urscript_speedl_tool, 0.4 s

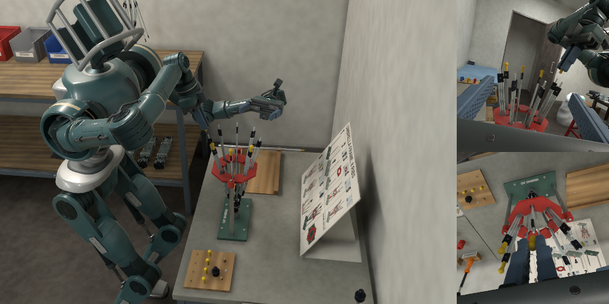R -89 760 1223, 34 94 -6, 13 1 99, 10. L 79 805 1360, -42 -23 -88, -90 -1 44, 100. Base. Camera 1149, -1 58 82, 100 2 0

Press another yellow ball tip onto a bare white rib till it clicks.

speedl(in_tool([0.001, -0.001, 0.015, 0.00, 0.00, 0.00]), a=5) # right
rq_move(255) # right
speedl(in_tool([0.000, 0.000, 0.000, 0.00, 0.00, 0.00]), a=5) # left
rq_move(23) # left
set_base([0.000, 0.000, 0.000])
